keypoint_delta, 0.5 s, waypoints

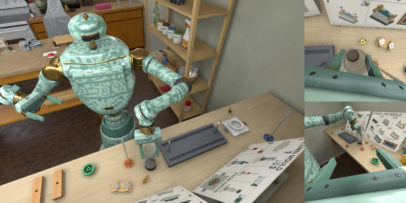R -482 510 512, 94 27 -22, -20 -11 -97, 110. L -31 652 357, 5 91 -41, -99 -1 -12, 55. Base. Camera 770, -2 68 73, 100 3 0

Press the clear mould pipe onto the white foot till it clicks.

R500500500 L512398514523500495500500508 B500500500
